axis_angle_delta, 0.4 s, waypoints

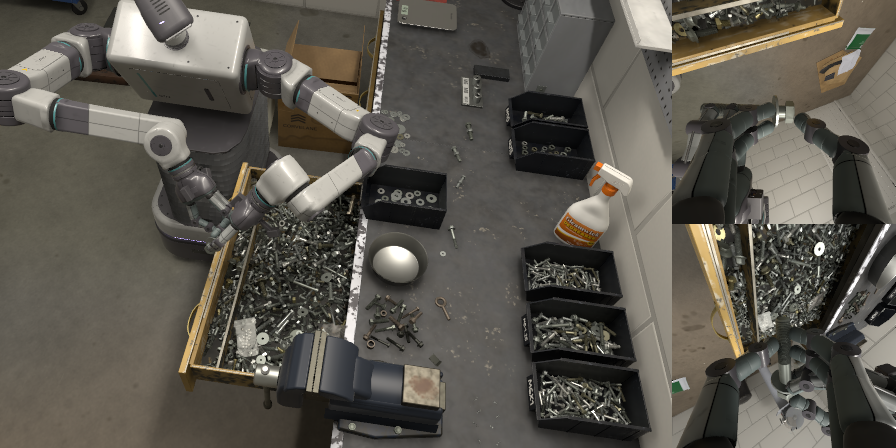R 637 218 238, 37 55 -75, -17 83 53, 9, tips 0 -14 145, 12 13 146, -12 13 146. L 698 228 277, 26 -61 -75, 92 -9 39, 21, tips 0 20 145, 12 -17 146, -12 -19 147. Camera 1351 499 1297, -59 -1 -81, -12 99 8

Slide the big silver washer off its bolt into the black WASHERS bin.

right position: 0.0 -0.1 0.0; rotation: 0.04 -1.00 0.02 0.6; gripper: 0.0; thumb: 0.0 2.7 -1.5; index: 0.0 -2.1 -1.1; middle: 0.0 -2.1 -1.1
left position: -0.4 0.8 1.0; rotation: 0.40 -0.92 -0.01 0.3; gripper: 2.6; thumb: 0.0 0.2 0.0; index: 0.0 -0.5 0.1; middle: 0.0 -0.2 0.0
